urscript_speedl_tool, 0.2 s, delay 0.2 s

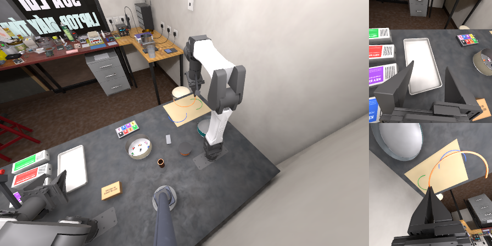R 57 442 534, -1 99 16, -98 2 -18, 2. L -525 517 137, -13 55 82, 98 -2 17, 75. Camera 638, 0 79 61, 100 0 0

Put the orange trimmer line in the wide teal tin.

speedl(in_tool([0.165, -0.105, -0.002, 0.01, 0.06, 0.04]), a=5) # right
rq_move(255) # right
speedl(in_tool([0.000, 0.000, 0.000, 0.00, 0.00, 0.00]), a=5) # left
rq_move(0) # left
